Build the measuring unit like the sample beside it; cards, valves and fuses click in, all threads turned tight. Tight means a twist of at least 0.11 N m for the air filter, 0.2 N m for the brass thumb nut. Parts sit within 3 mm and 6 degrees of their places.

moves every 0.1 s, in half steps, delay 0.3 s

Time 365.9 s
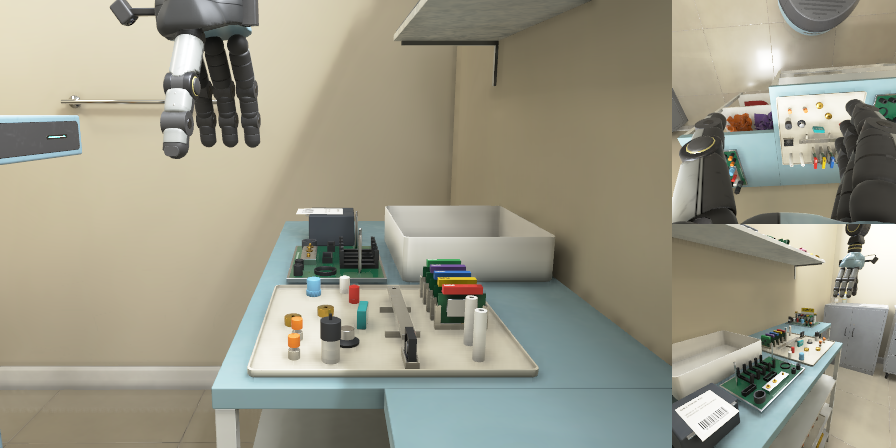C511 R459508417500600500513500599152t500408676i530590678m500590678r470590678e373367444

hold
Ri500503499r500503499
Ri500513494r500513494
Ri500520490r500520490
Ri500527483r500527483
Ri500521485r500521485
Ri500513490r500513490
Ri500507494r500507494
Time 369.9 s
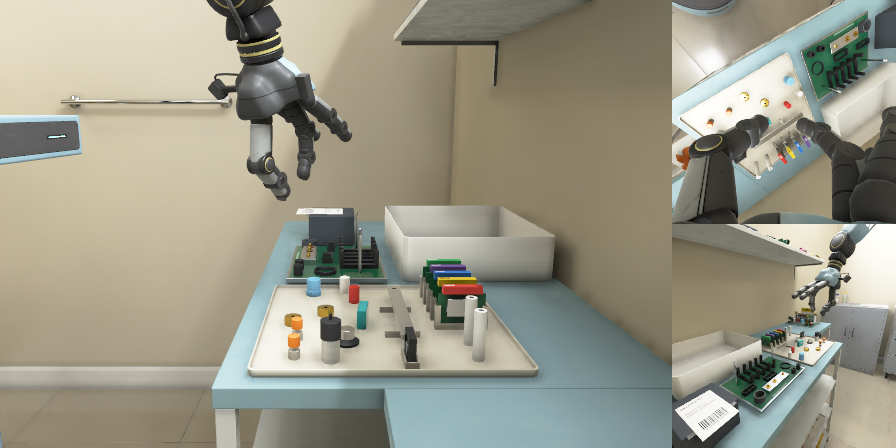C511 R484526465521591535552459575036t500468676i530624657m500528678r470624657e389380433

R532514585531540503500m500501500
R531512579532542505500
R528510578533544509500
R525510574533544511500
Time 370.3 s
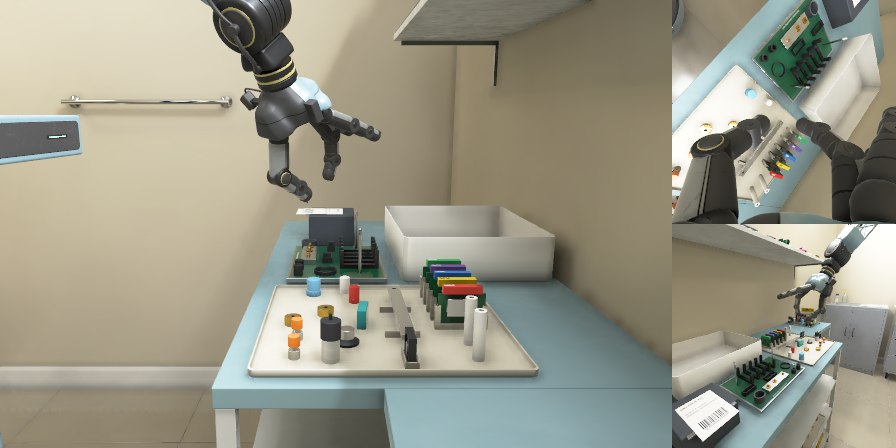C511 R491529481530584545567448552035t500469676i530624657m500527678r470624657e394385429

R520510571532546515500
R515510566533546517500
R511512565532546521500
R505514558530546524500
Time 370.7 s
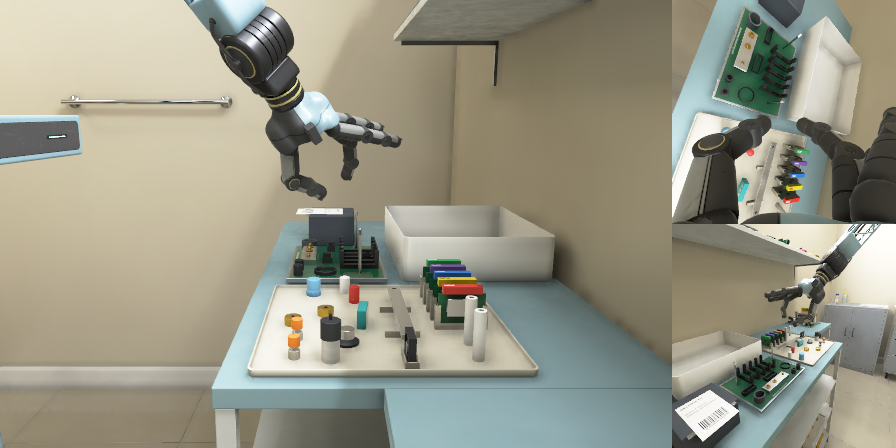C511 R497531498540576552583446515034t500470676i530625657m500528678r470625657e400394422

R498514556529546526500
R492516553528546531500e523562466
R486516548528546533500e521562466
R485518542525546535500e521566468
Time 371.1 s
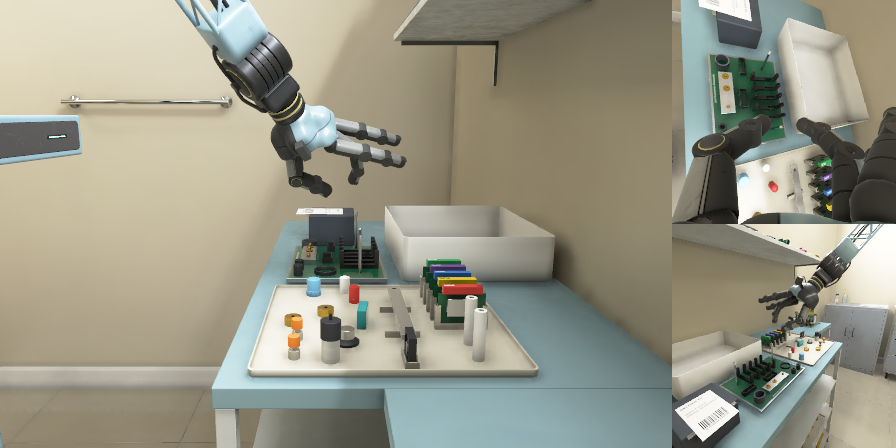C511 R499534511546571553589463474034t500470676i530625657m500528678r470625657e406405416

R487516534523548536500e520566471
R494514518519550537500e517560474
R506510499512552534500e513552476
R516506482507550531500e510544481
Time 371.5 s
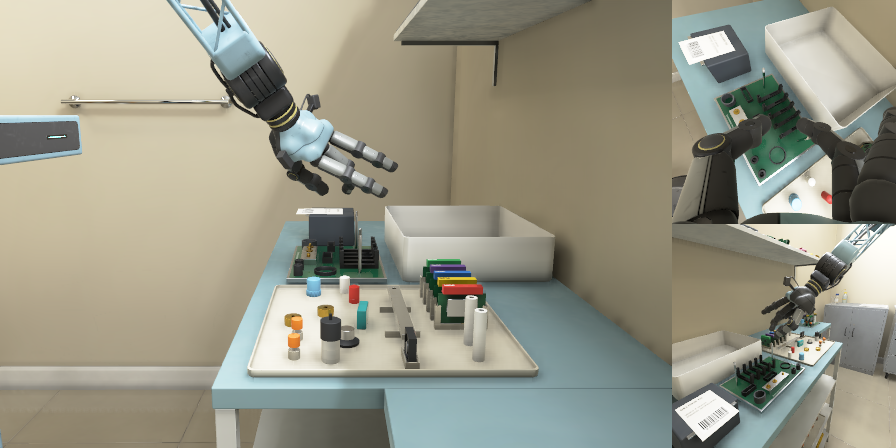C511 R496538522546573550576497435034t500470676i530625657m500528678r470625657e412421409

R522502470504548528500e509540486
R520500463501548524500e508536490
R517498459500548525500e506532490
R511498460500546525500e506532490
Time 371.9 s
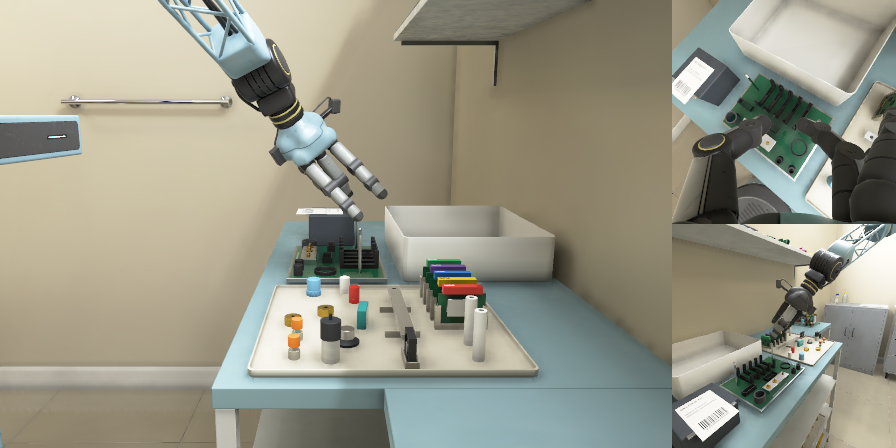C511 R498540520545580540549516414034t500470676i530625657m500528678r470625657e414429405

R507498459499542523500e506530492
R501496461499540523500e504528491
R495494462499540523500e505528493
R491494463499538523500e503524493
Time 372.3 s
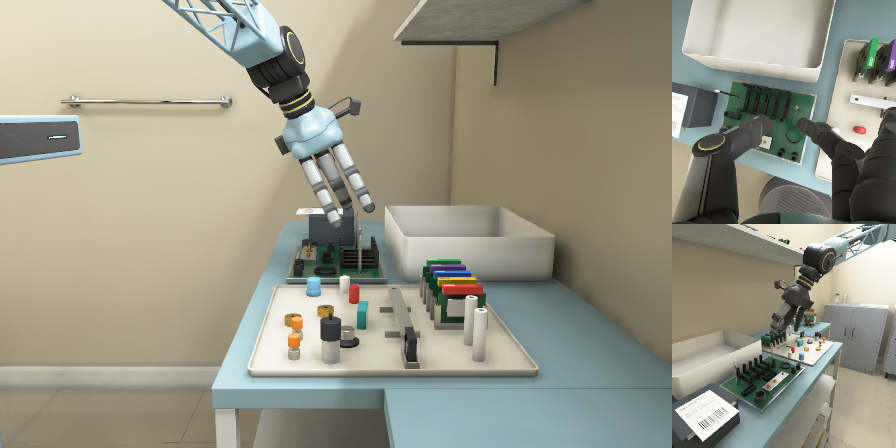C511 R501540511541588526512523403034t500470676i530625657m500528678r470625657e415437403

R490492465497536521500e505526495
R488492466497534521500e505526495
R486490466496532519500e503522495
R486488466496530519500e501516496
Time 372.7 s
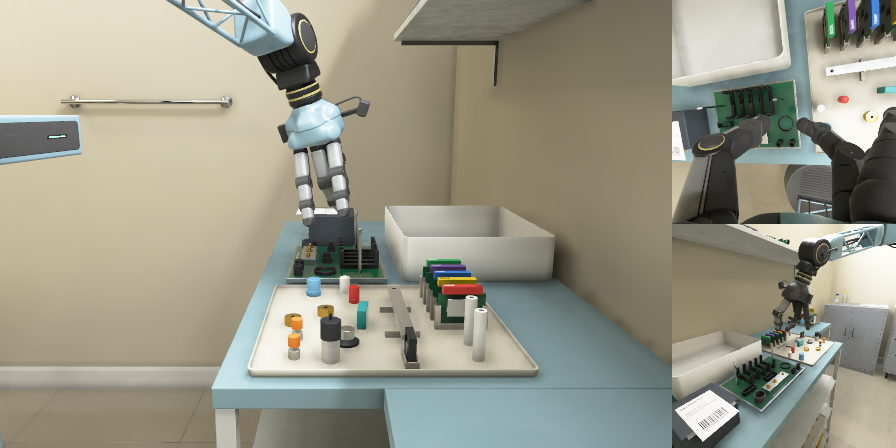C511 R500539502531594515480522405034t500470676i530625657m500528678r470625657e415443400

R487488470498526517500e501518496
R486488475498524517500e501518496
R486488475495522515500e504516499
R486488476495520513500e501516496
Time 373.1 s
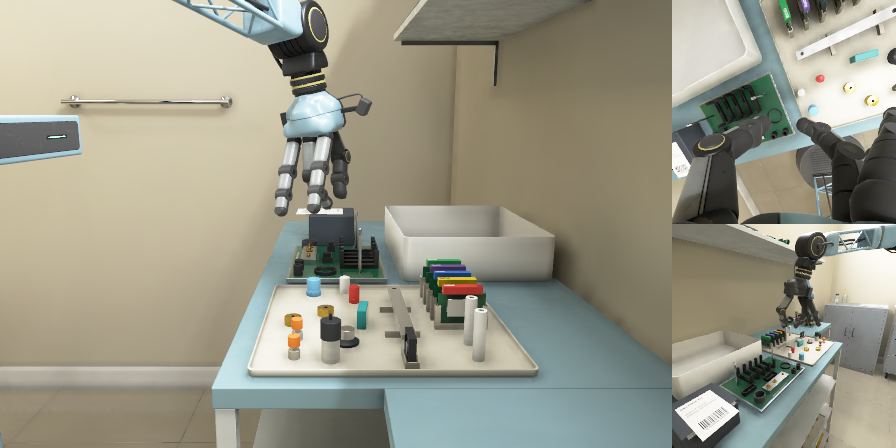C511 R496536495520598507455516412034t500470676i530625657m500528678r470625657e415448399

R485490479497518513500e502512498
R485490481497516513500e502508500
R488490484496514511500e502508500
R489492488498512509500e502510500
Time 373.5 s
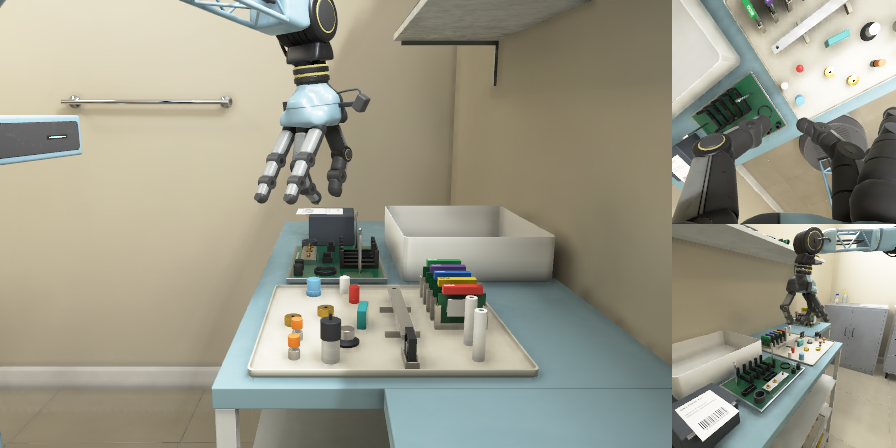C511 R493534489510599503440508421034t500470676i530625657m500528678r470625657e415452397

R491494488497510507500e502510500
R493494489499508506500e500506498
R495494495499504504500e502504502
R497496497498502502500
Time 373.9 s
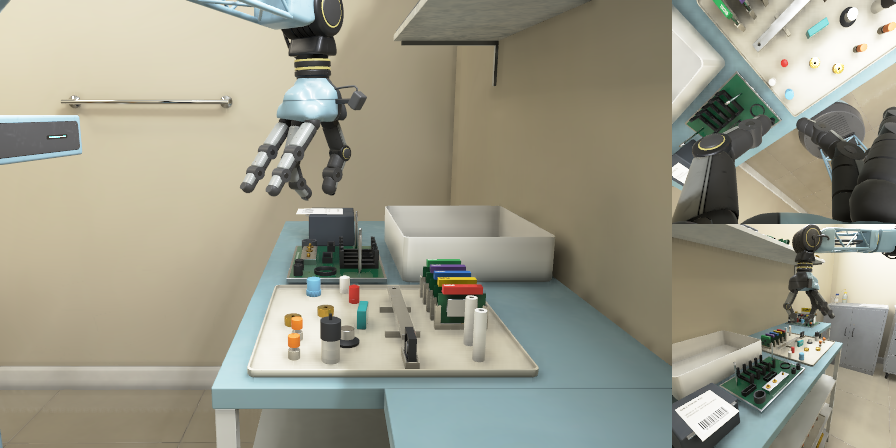C511 R490532486503600501431503427034t500470676i530625657m500528678r470625657e415454397

hold
hold
R500504500
R498522500
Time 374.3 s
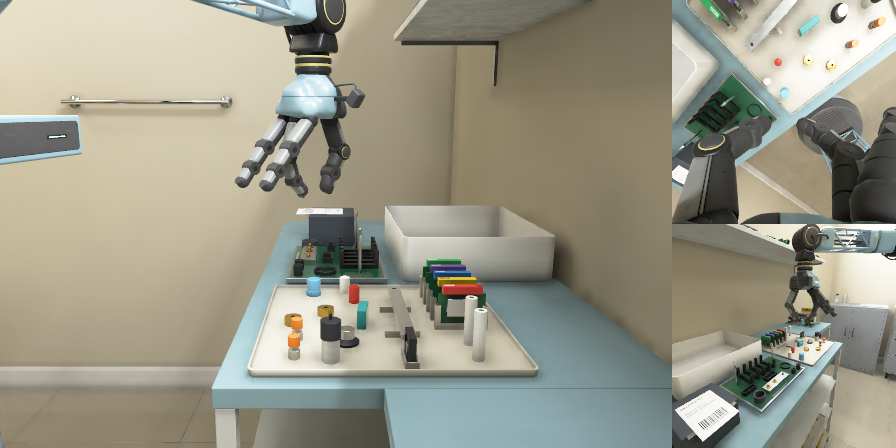C511 R489531485500600500429500429034t500470676i530625657m500528678r470625657e415455396

R498542500498500502500
R498562500498502502500
R500574500498502502500e513542505
R498580500498500502500e511548502
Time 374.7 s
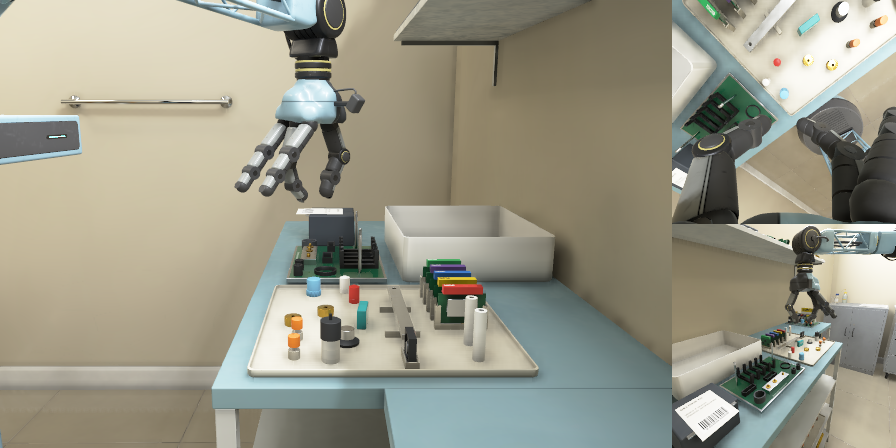C511 R489534484500600500429500429034t500470676i530625657m500528678r470625657e415456396

R498582500498500502500e511546504
R498574500496502501500e509534504
R500562500e510532506
R500550500498500500500
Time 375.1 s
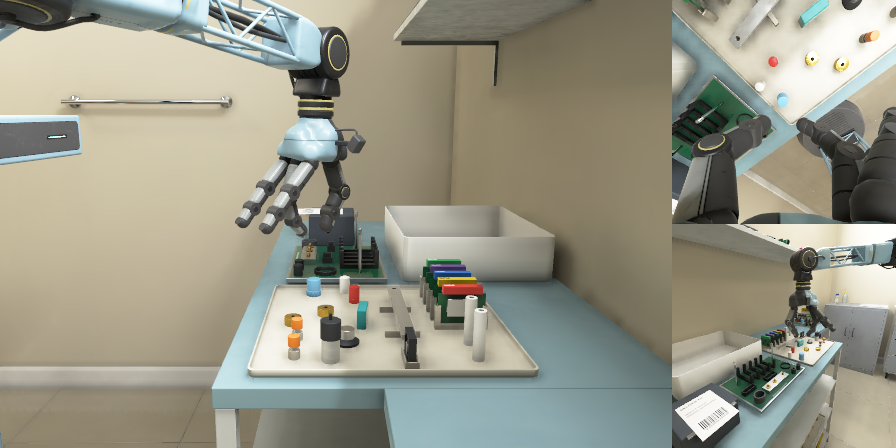C511 R489550484497600498429497430034t500470676i530625657m500528678r470625657e418464397

R498540498
R500522500
R500506500
hold
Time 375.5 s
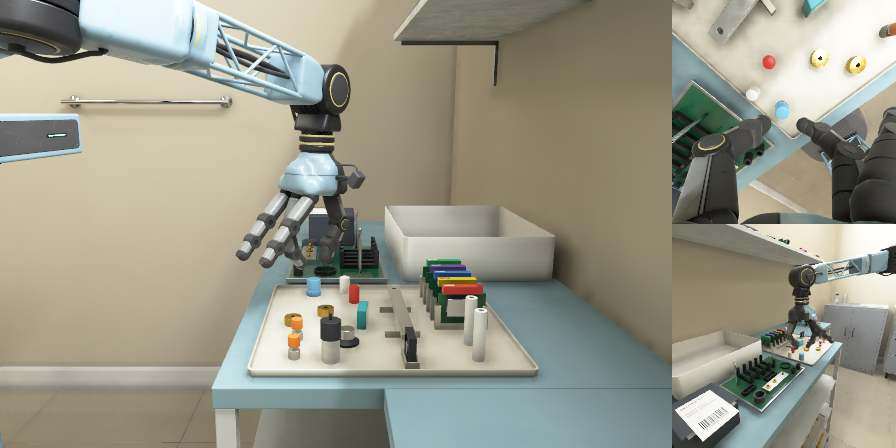C511 R488564484496600497428495430034t500470676i530625657m500528678r470625657e420472399

hold
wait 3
R500520502
R500540502
R500540502
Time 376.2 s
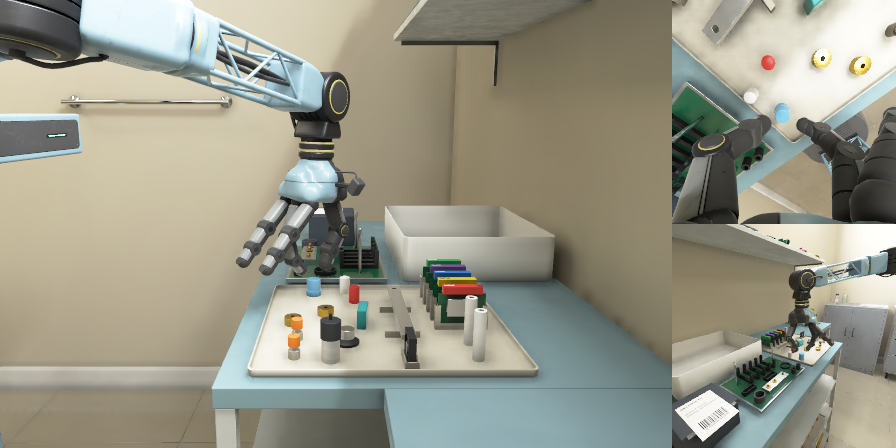C511 R489565484497600497428495430034t500470676i530625657m500528678r470625657e420473399

R500524500502500498500
hold
R500504498500500500500
R500500500
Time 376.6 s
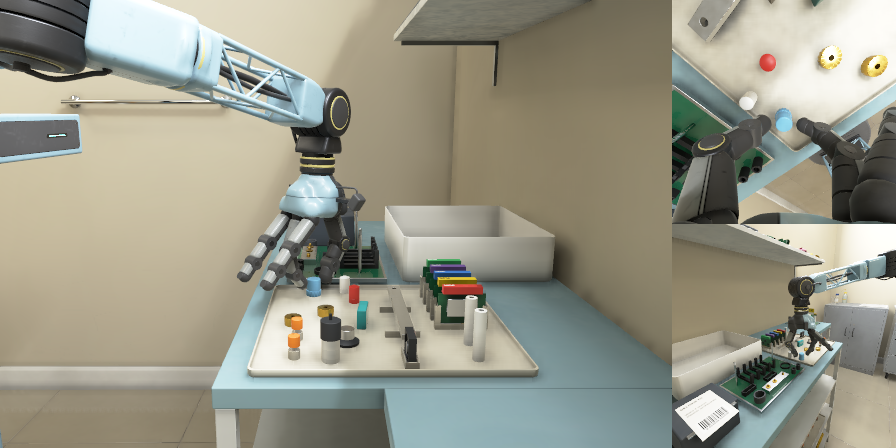C511 R489572485497600497428495430034t500470676i530625657m500528678r470625657e421476399

hold
hold
hold
Rt500504500m500497500
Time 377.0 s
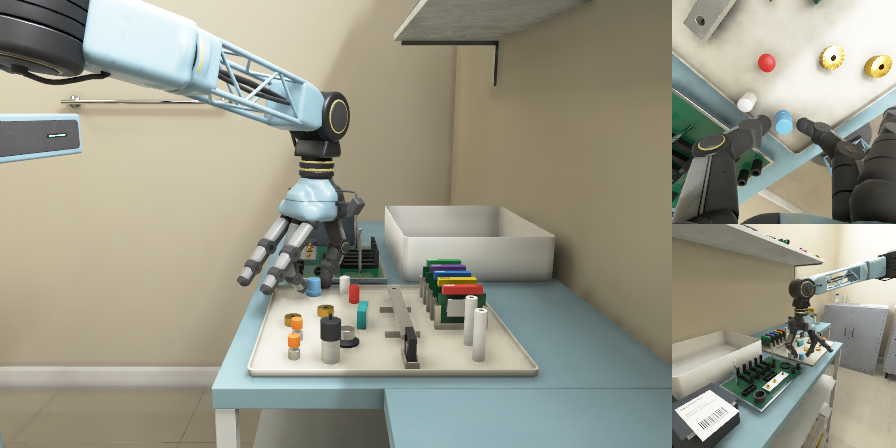C511 R489573485497600497428496430034t500470676i530625657m500528678r470625657e421476399

Rt500505500m500495500
Rt500505500m500495500
Rt500505500m500495500
Rt500505500m500495500
Rt500505500m500495500
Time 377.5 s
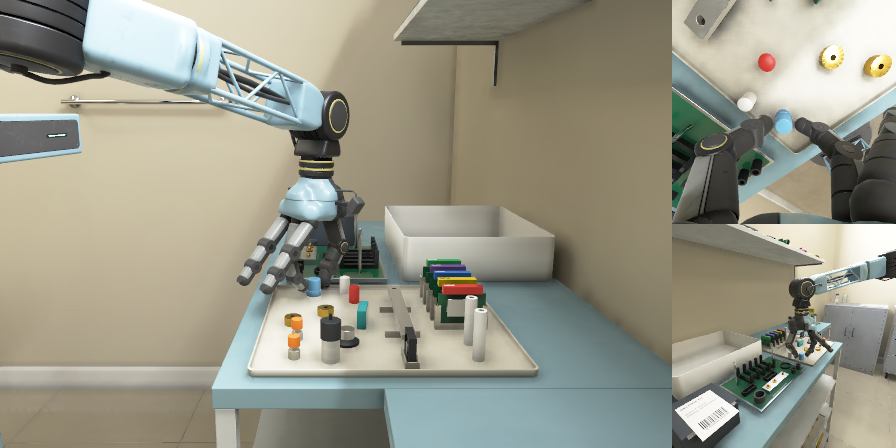C511 R489573485497600497428496430027t500474676i530625657m500524678r470625657e421476399

Rt500503499m500495498
Rt500509496i500496504m500484494r500496504
Rt500516493i500493506m500474488r500493506
Rt500518492i500493506m500472487r500493506
R500490502500498500500t500518492i500492506m500472487r500492506e497504497
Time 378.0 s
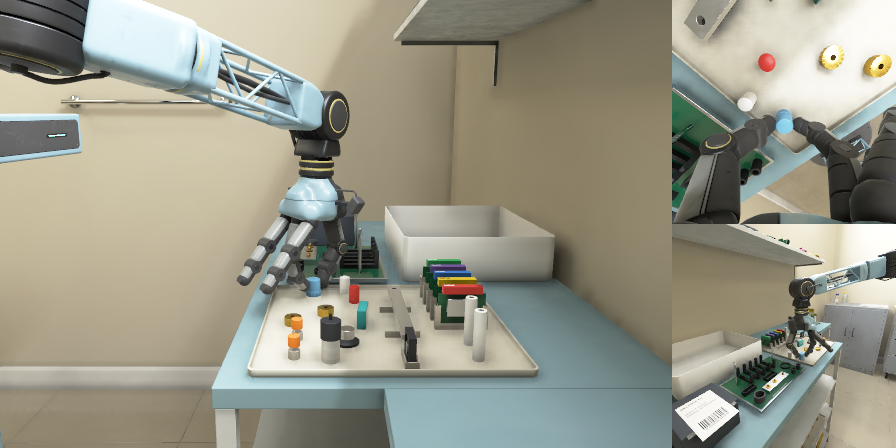C511 R489573485497600497428496430020t500478676i530625657m500520678r470625657e421476399

R499472504500496500500t500518493i500492506r500492506
R498458517500486500500i500492506r500492506
R496450536500470500500i500492505r500492505
R496452556500454500500i500492505r500492505
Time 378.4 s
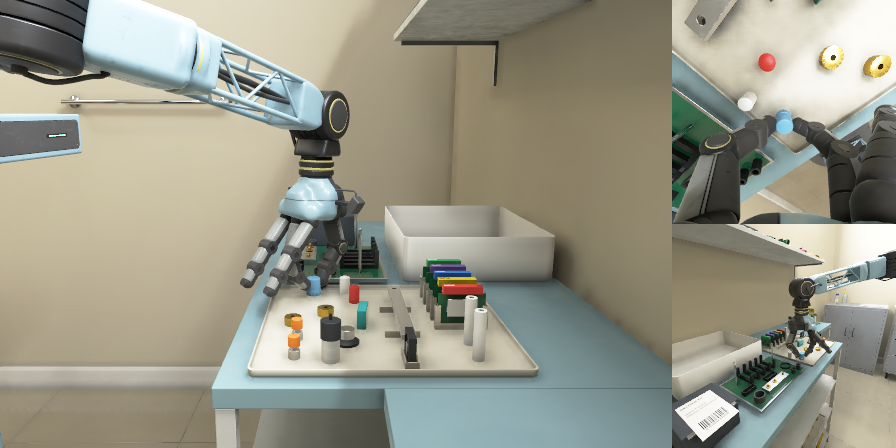C511 R489571485497600497429496430017t500479675i530615665m500519677r470615665e420476399

R493458569500440500500e533482538
R491466578500434500500i500494503r500494503
R491474578500434500500
R493480577500434500500i500495502r500495502e538492549
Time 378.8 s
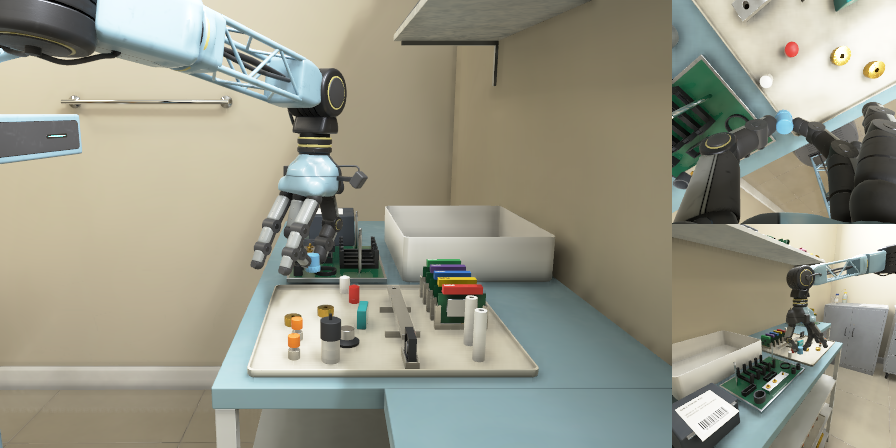C511 R488561494498600497450496414017t500479675i530606671m500519677r470606671e425470404

R493486577500434500500i500495502r500495502e535498547
R493492577500434500500i500495502r500495502e536504551
R491498578502434500500
R493510569502444500500
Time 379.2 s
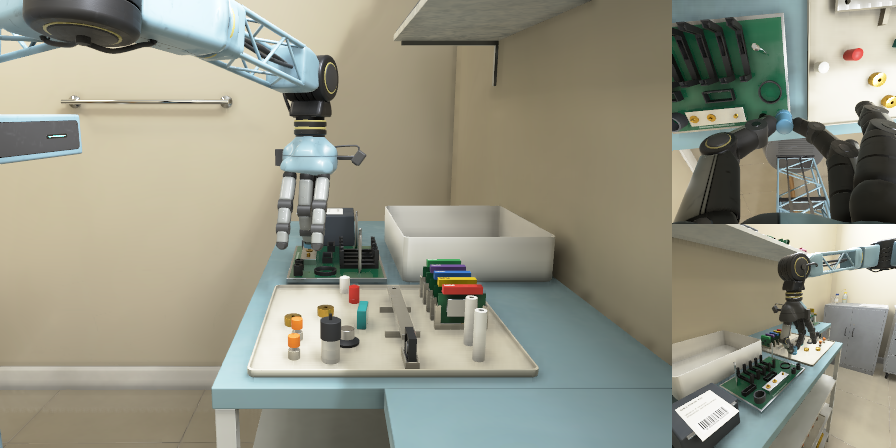C511 R486556508500600496492496400017t500479675i530600674m500519677r470600674e432468412

R494528553500458500500
R497540531500474500500
R499542513
R498532500502498500500e500524498
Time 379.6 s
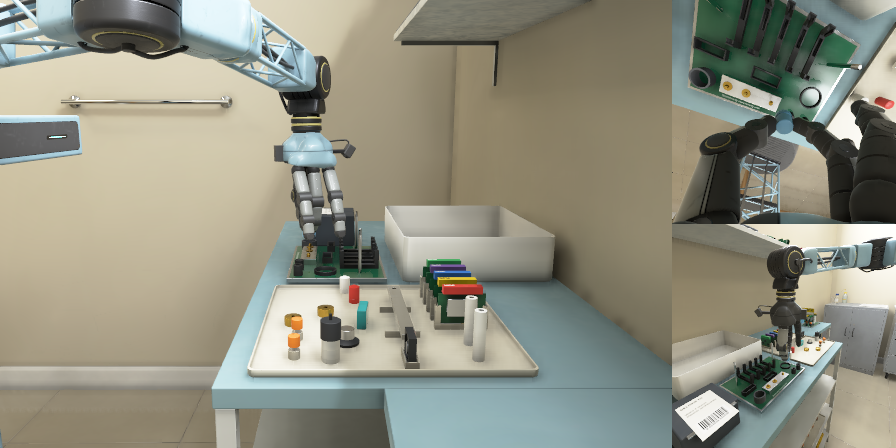C511 R485556525502600496538496408017t500479675i530595676m500519677r470595676e439469423

Re499516496
R500502500
hold
hold
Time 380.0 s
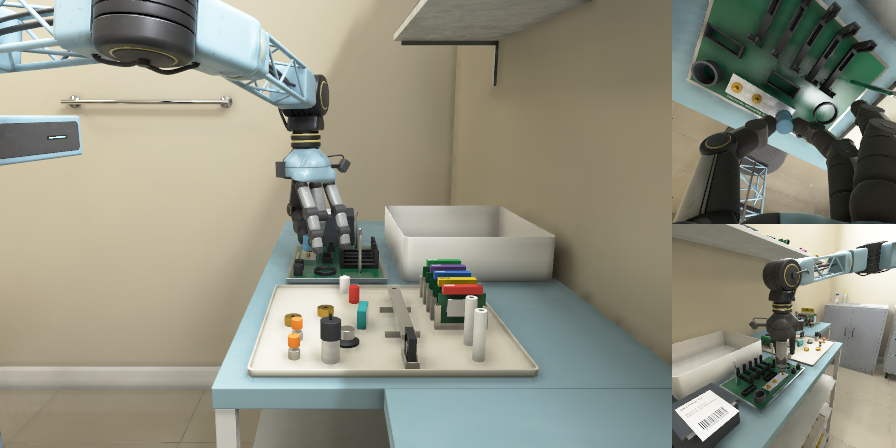C511 R485564529502600496549496413017t500479675i530595676m500519677r470595676e441473426

hold
hold
hold
hold
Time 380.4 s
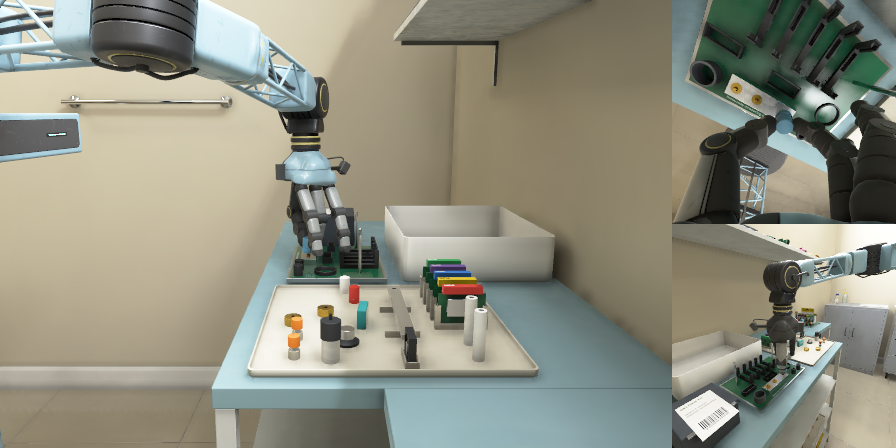C511 R485565529502600497549496413017t500479675i530595676m500519677r470595676e441474426

R498502500
R498506500500498500500
R498508500
R500508498
hold
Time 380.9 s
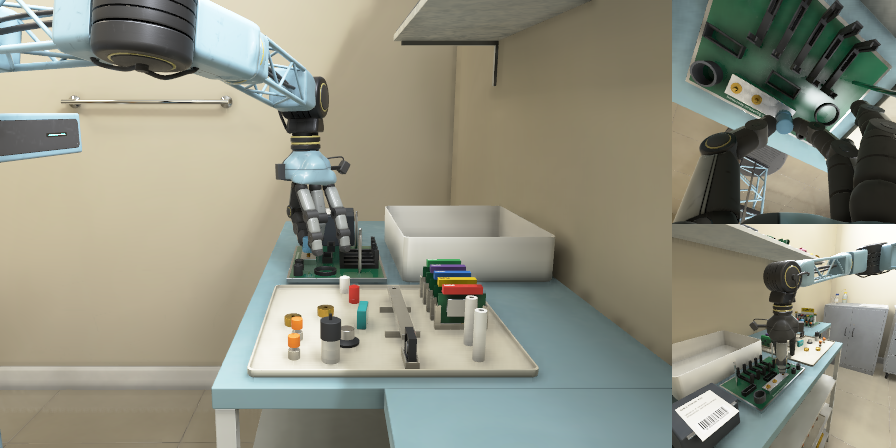C511 R485565529502600497549496413017t500479675i530595676m500519677r470595676e441474426

hold
hold
R500500500500528500500t500516494m500474489
R500502500500556500500t500514495i500499501m500477491e505508505
